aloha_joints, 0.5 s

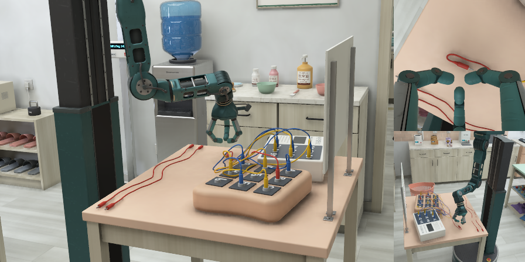R joints -36 -3 98 38 -79 112, 288 241 55, -2 2 -100, 21 -98 -3, 20, tips 0 -19 136, 16 9 136, -16 9 136. Torso joints 824. Base. Camera 911 -1449 552, -39 89 -24, 92 39 -4
[-0.634, -0.052, 1.708, 0.669, -1.371, 1.957, 0.14, 0.000, -0.019, 0.136, 0.016, 0.009, 0.136, -0.016, 0.009, 0.136, 0.824, 0.000, 0.000, 0.000]

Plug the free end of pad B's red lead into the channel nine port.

[-0.613, 0.121, 1.456, 0.712, -1.763, 1.407, 0.14, 0.000, -0.018, 0.136, 0.016, 0.010, 0.136, -0.016, 0.009, 0.136, 0.824, 0.000, 0.000, 0.000]
